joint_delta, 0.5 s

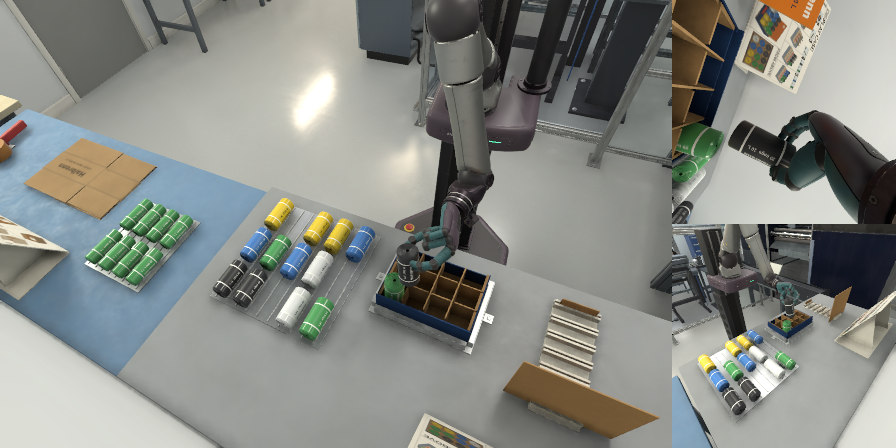R joints 8 45 22 125 24 -78 -95, 579 -22 209, 59 -76 -25, 80 58 12, 41, tips 15 20 124, 24 75 125, 6 76 125, -10 42 56, -22 42 51. Torso joints 755. Base. Camera 1073 85 955, -55 -31 -78, -37 92 -11

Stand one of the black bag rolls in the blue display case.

R473507482485457542440486t503533490i498483496m499483495r500500500l501500500 B500500500
